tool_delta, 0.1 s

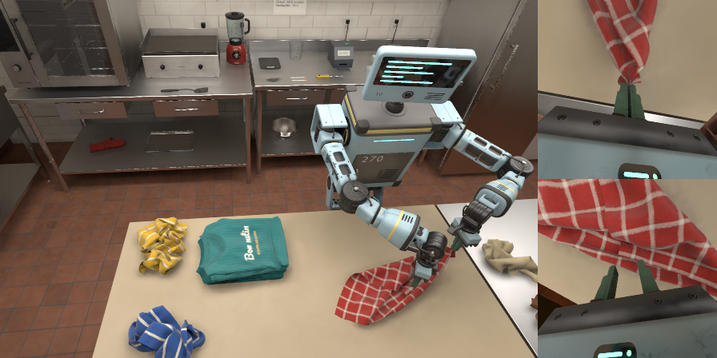R 577 1085 665, 0 100 -1, 41 1 91, 35. L 783 1066 803, 0 100 -1, -10 1 99, 2. Base. Camera 2004, 2 67 75, 100 -3 0

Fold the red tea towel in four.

R501501508500500517500 L500500500500500500498 B500500500
